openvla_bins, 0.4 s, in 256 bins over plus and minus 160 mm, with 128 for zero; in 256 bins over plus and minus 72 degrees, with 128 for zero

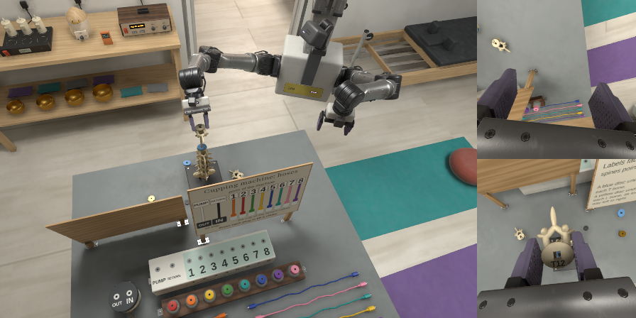R -142 -121 1092, 16 96 23, -96 20 -18, 40. L 362 -121 1133, -5 54 84, 98 18 -5, 94. Base. Camera 1258, 5 -54 -84

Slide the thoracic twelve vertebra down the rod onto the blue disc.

127 131 133 128 128 128 80 128 128 128 128 128 128 255 128 128 128
